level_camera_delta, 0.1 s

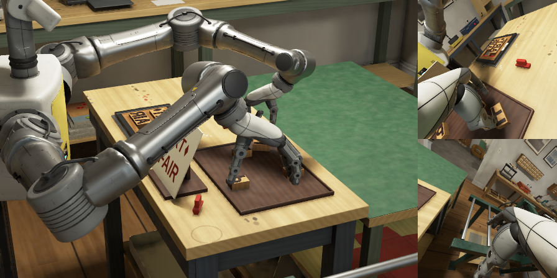R 100 662 1204, 0 100 0, 100 0 9, 104, tips 9 -10 133, 25 112 135, 7 113 135, -11 113 131. L 138 854 1848, -1 100 -1, 100 1 -10, 34, tips 13 -16 134, 16 -86 135, 7 -47 80, -11 -44 71. Base. Camera 928, 0 44 90, 100 0 0

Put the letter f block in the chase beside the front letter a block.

R500500500500500500500 L513501497501502498500t500500500i500500500m500500500r500500500 B500500500
